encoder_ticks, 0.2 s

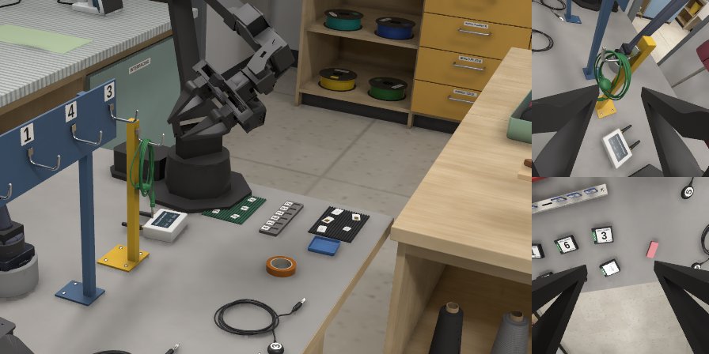R joints 1 -4 100 -2 84 3, 396 -471 201, 1 -3 -100, 3 100 -3, 66. L joints 25 -20 125 56 90 97, 182 226 243, -48 -68 -55, -87 33 36, 41. Camera 937 -894 782, -43 80 -42, 87 49 6
2058,1997,3182,2029,3009,2082,66,2336,1821,3467,2681,3073,3156,41

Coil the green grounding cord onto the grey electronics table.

2058,1997,3182,2029,3009,2082,66,2337,1811,3481,2697,3064,3170,41
